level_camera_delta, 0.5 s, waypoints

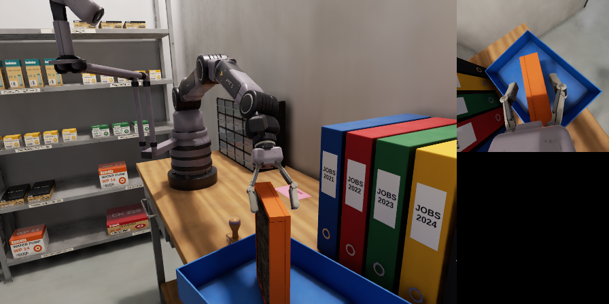R 69 236 490, 6 77 -63, -100 1 -8, 59. Camera 455, -1 27 96, 100 5 0

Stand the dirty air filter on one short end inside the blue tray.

R498424524500500500531
